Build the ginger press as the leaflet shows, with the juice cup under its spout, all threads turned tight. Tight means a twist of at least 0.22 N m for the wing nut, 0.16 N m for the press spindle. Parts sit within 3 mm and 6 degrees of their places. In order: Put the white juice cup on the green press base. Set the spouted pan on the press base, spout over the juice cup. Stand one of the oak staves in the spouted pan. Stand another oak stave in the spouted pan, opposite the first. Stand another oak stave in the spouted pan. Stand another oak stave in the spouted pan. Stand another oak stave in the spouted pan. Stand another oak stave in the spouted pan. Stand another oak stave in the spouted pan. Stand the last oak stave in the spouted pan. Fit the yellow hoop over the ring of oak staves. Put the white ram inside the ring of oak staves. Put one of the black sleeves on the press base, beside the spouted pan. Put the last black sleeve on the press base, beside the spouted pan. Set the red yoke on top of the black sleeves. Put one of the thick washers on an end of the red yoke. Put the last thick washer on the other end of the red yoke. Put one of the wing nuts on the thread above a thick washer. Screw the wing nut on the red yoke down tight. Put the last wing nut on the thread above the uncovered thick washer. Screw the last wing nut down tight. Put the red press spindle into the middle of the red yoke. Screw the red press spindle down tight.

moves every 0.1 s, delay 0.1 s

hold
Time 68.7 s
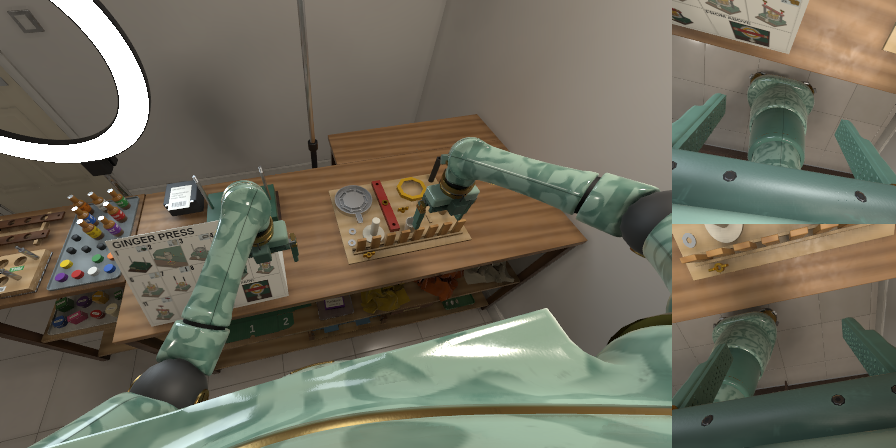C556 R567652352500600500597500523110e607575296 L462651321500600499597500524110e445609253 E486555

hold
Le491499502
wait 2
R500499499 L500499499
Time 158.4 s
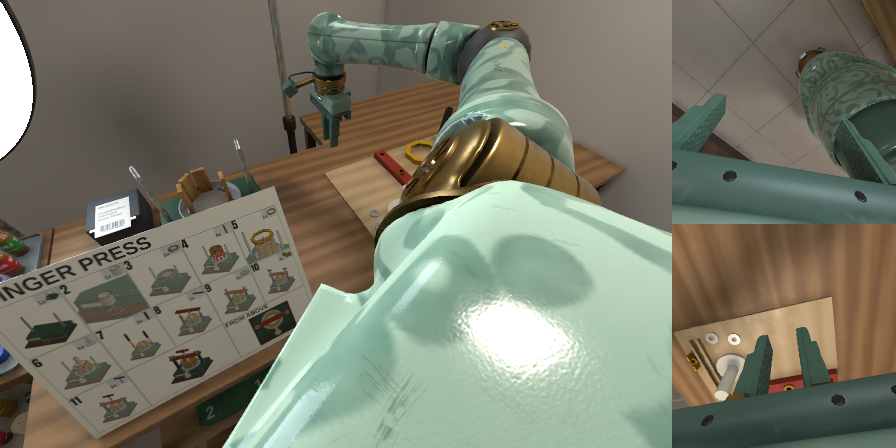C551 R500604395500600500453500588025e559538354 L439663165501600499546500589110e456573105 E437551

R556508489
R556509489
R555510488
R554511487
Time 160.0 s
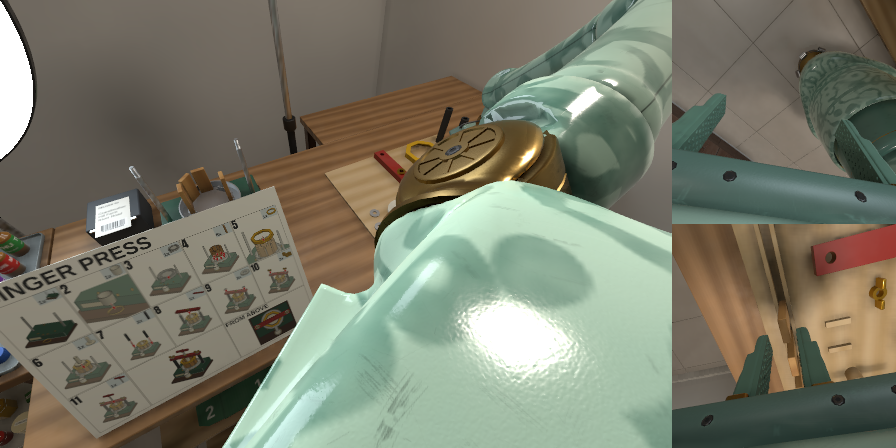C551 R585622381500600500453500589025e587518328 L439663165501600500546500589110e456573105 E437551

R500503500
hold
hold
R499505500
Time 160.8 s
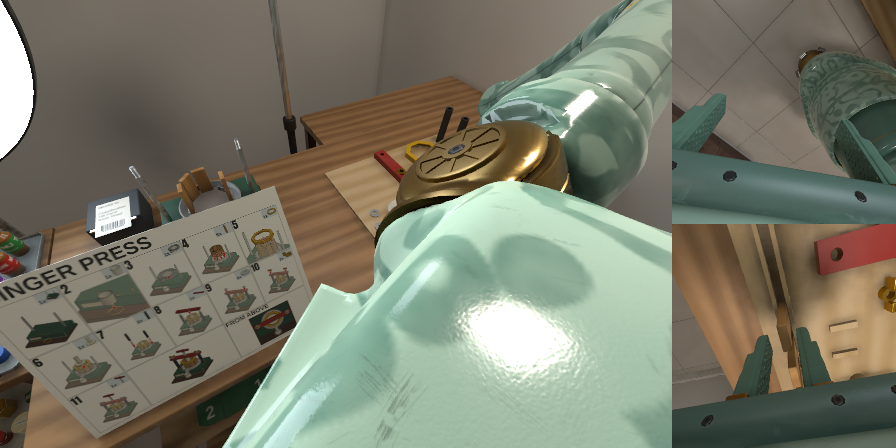C551 R585629381500600500454500589025e586522331 L439663165501600500546500589110e456573105 E437551

R500509500
hold
hold
R500500500500500500474
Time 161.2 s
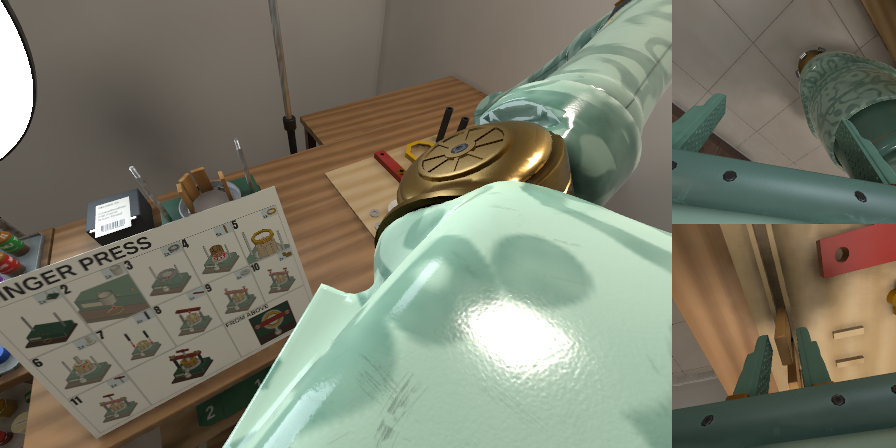C551 R585633382500600500454500589025e585524333 L439663165501600499546500589110e456573105 E437551

hold
hold
hold
hold
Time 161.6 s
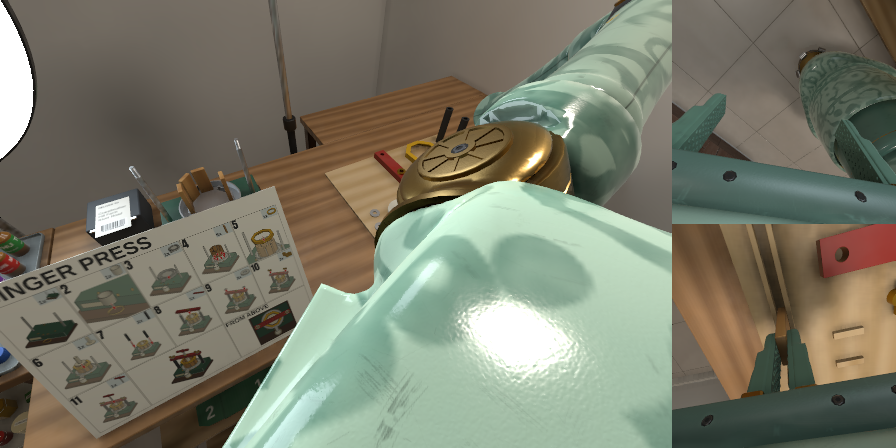C551 R585633382500600500454500589008e585525333 L439663165501600499546500589110e456573105 E437551

hold
R500493499
R499486500
R493484501500502500500
R484485502500504500500
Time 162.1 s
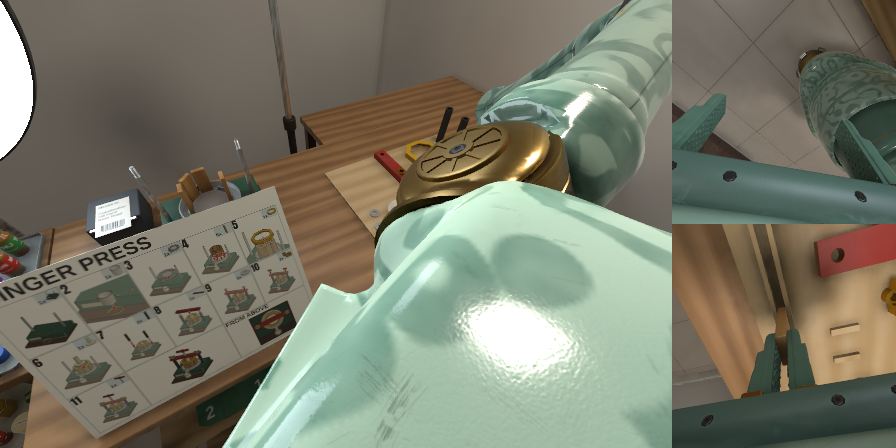C551 R585629382500600500455500589008e586523332 L439663165501600499546500589110e456573105 E437551

R469483505500505500500
R457481508500506500500
R452481508500506500500
R450482509500506501500
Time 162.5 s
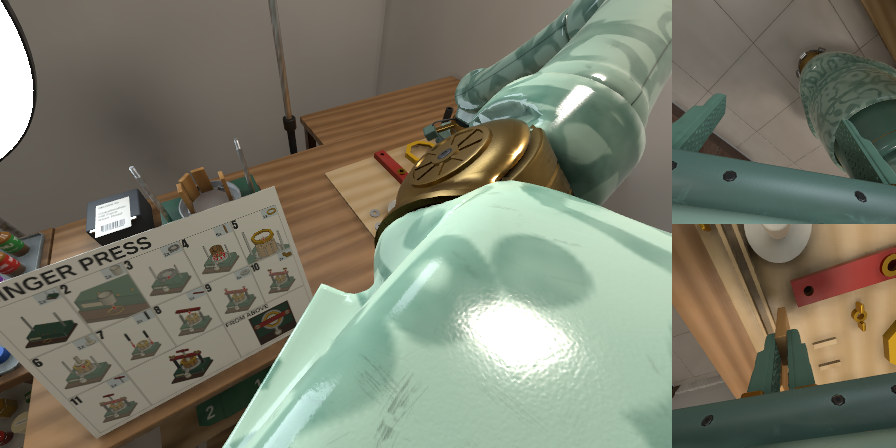C551 R570622384501600500462500593008e582516333 L439663165501600499546500589110e456573105 E437551

R450483509500506501500
R449483509500506500500
R449484509500506500500
R449484509500506501500
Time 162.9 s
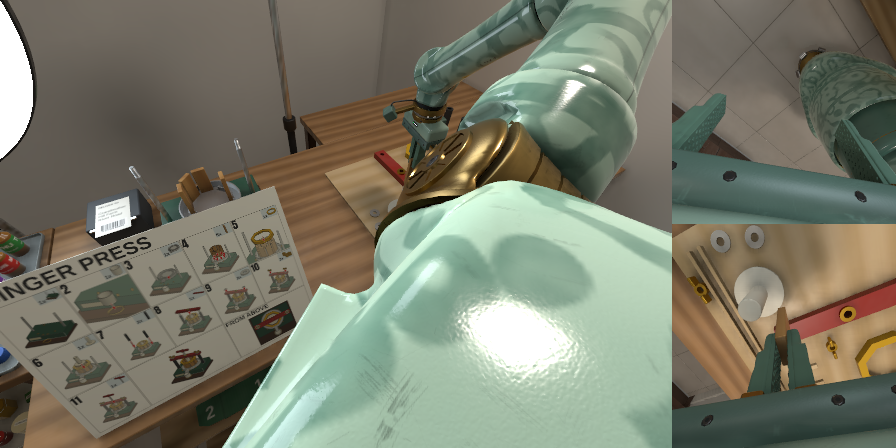C551 R548614388501600500471500596008e575513338 L439663165501600499546500589110e456573105 E437551

R449485509500506501500
R449485509500506501500
R448486509500506501500
R448487508500506500500
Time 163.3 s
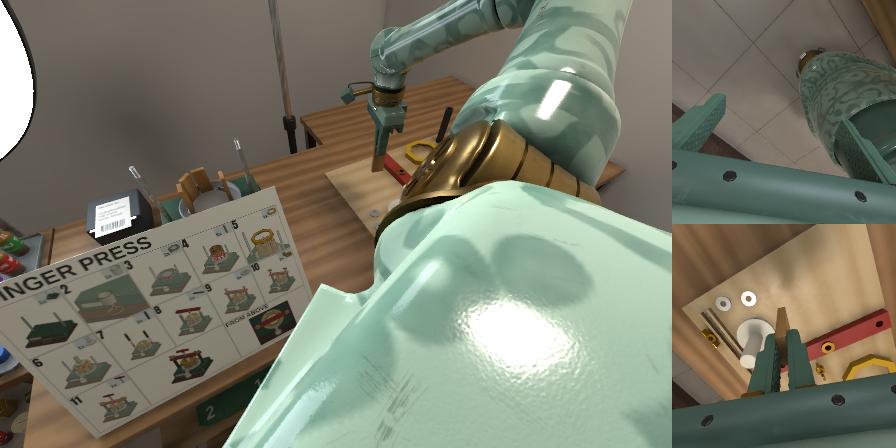C551 R525608392500600500479500598008e568515345 L439663165501600499546500589110e456573105 E437551

R447487507501506500500
R447488506501506501500
R452490504500506501500
R460492504500506501500e480583511
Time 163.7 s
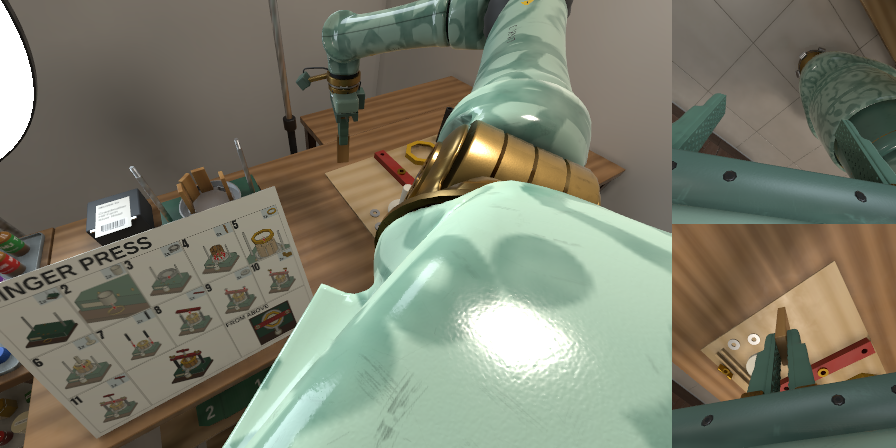C551 R503602395501600500488500599008e560528353 L439663165501600499546500589110e457573105 E437551

R461493505501506501500e466582507
R451492504501506500500
R445493502501506499500
R443491500501507500500
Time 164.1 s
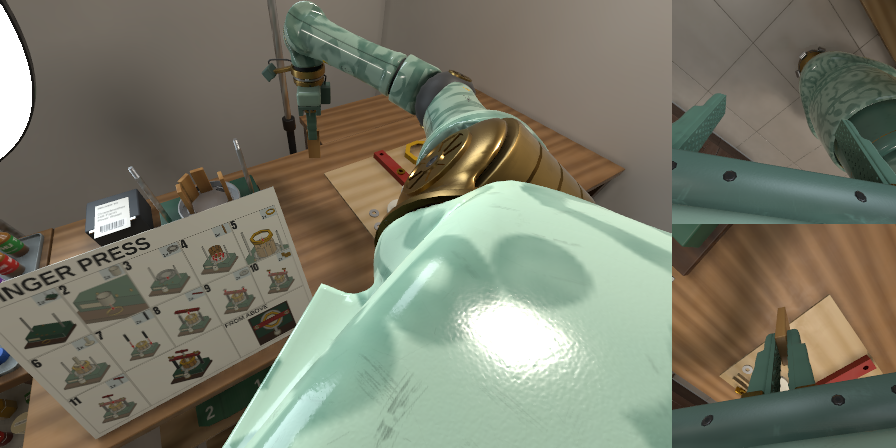C551 R484600397500600499498501600008e545559357 L439663165501600499546500589110e456573105 E437551

R444493498501507501500
R445496496501507501500
R445499493501508500500
R446501490501508500500
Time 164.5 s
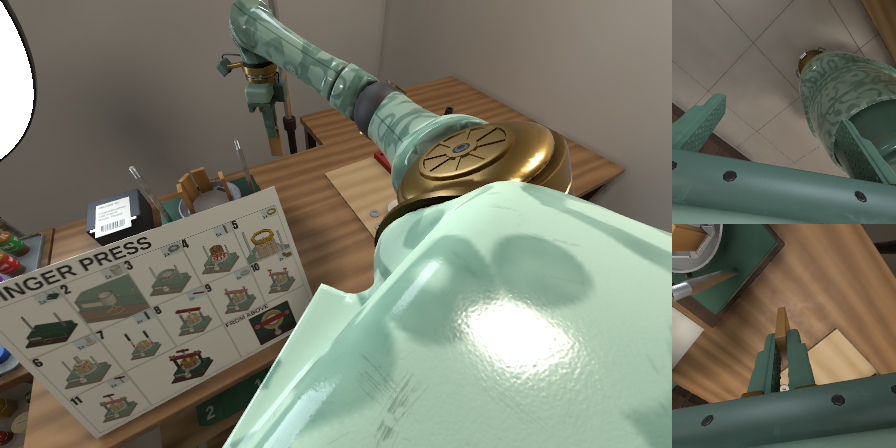C551 R460598396501600499509501600008e520563357 L439663165501600499546500589110e456573105 E437551

R447503487501508501500
R450507483501508501500
R454511479501508501500
R459515476501507501500
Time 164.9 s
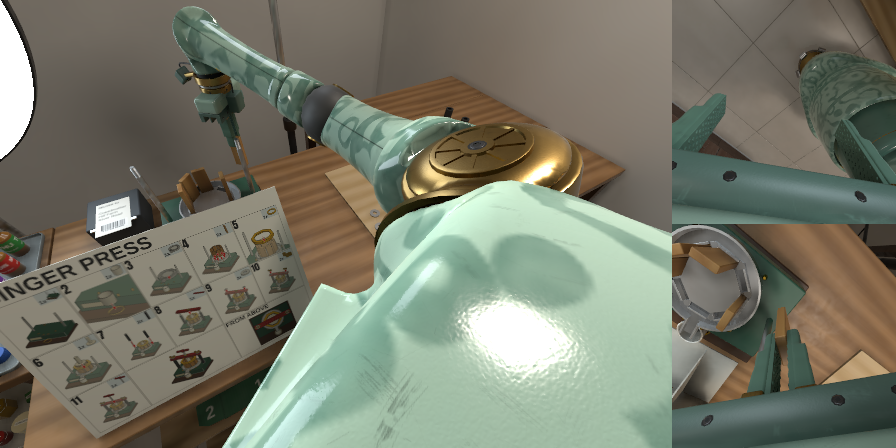C551 R438601390501600499522501598008e498561352 L439663165501600499546500589110e456573105 E437551

R467516477501506501500
R479514483501504501500
R490511489501502501500
R497508495
